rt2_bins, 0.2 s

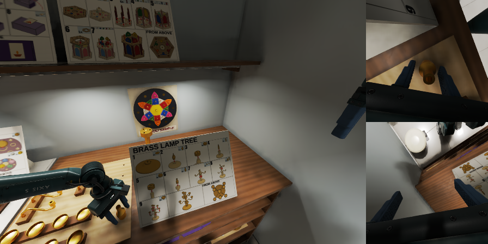R 349 -400 416, -1 0 -100, 0 100 0, 110. L 356 246 32, -8 -21 -97, -94 35 0, 48. Base. Head 1 29. Camera 120 2 566, 87 2 -49, 2 -100 0

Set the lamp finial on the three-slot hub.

0 128 128 128 128 128 128 0 128 128 124 128 128 128 143 128 128 128 128 128
